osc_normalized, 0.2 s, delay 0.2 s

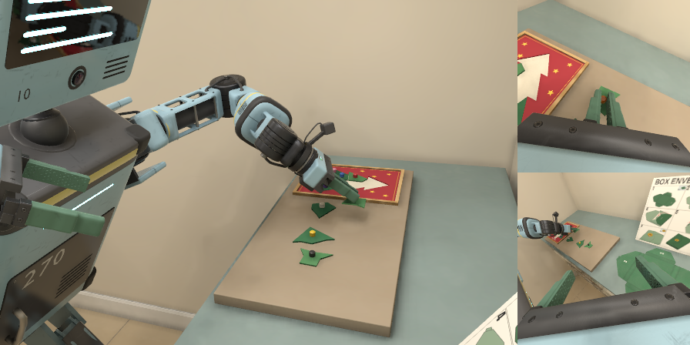R 352 -169 297, 58 64 -50, 73 -68 -3, 110. L 561 384 78, 74 24 -63, 31 -95 0, 11. Base. Camera 727 -542 522, -35 85 -38, 93 36 -5

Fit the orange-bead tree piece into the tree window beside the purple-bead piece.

[0.000, 0.000, 0.000, 0.000, 0.000, 0.000, -1.00, -0.038, 0.083, 0.001, -0.002, -0.006, 0.231, 1.00, 0.000, 0.000, 0.000]
